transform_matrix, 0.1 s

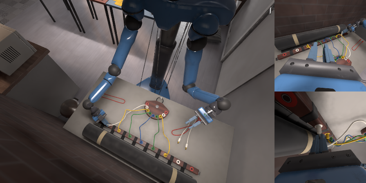R 711 -151 76, 23 68 -70, -95 31 0, 5. L 513 369 307, 74 -51 -42, -57 -82 -1, 22. Base. Camera 774 158 1080, -38 -20 -90, -44 90 -1
right matrix: -0.217 -0.950 0.225 0.711 -0.666 0.312 0.677 -0.151 -0.714 -0.003 -0.700 0.076; gripper: 0.005
left matrix: 0.345 -0.571 0.745 0.513 -0.248 -0.821 -0.515 0.369 0.905 -0.007 -0.424 0.307; gripper: 0.022
base: 0.000 0.000 0.000

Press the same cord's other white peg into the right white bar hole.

right matrix: -0.221 -0.950 0.222 0.710 -0.670 0.313 0.673 -0.152 -0.709 0.000 -0.705 0.061; gripper: 0.000
left matrix: 0.346 -0.571 0.744 0.514 -0.248 -0.821 -0.515 0.369 0.905 -0.006 -0.425 0.306
